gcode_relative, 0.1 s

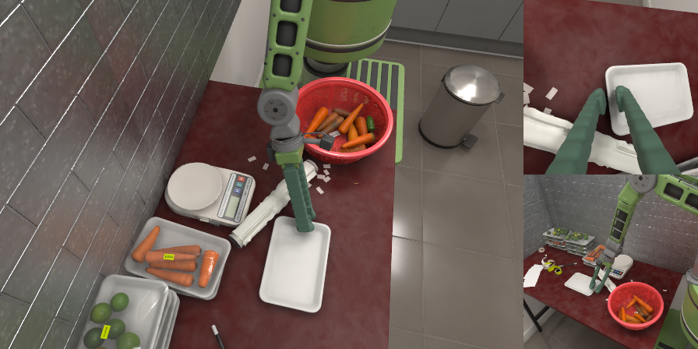R 19 664 779, -31 32 -90, 0 94 34, 20. Camera 38 1055 1607, 12 -51 -85, -98 -21 0

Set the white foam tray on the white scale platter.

G91 G1 X0.0 Y0.0 Z0.0 A0.0 B0.0 C0.0 S7.0
